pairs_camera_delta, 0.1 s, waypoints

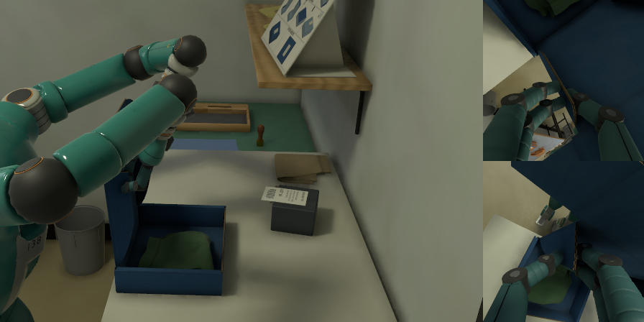R -232 45 1082, -50 70 51, -44 -71 54, 0, tips 0 -8 145, 12 9 148, -12 5 147. L -234 -54 1283, -51 83 23, -45 -4 -89, 0, tips 0 9 146, 12 -11 146, -12 -3 145. Base. Camera 765, 4 -90 -43

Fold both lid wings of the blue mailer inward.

R: position x=-3 y=-3 z=+6 rotation rx=+3.0 ry=-8.7 rz=-6.1 thumb thumb_x=+0 thumb_y=+14 thumb_z=-7 index index_x=+0 index_y=-19 index_z=-9 middle middle_x=+0 middle_y=-8 middle_z=-4 | L: position x=-4 y=+5 z=-5 rotation rx=-3.4 ry=+10.1 rz=+2.9 grip=+1 thumb thumb_x=+0 thumb_y=-16 thumb_z=-7 index index_x=+0 index_y=+17 index_z=-7 middle middle_x=+0 middle_y=+3 middle_z=-1 | base forward=+0 left=+0 turn_left=+0.0
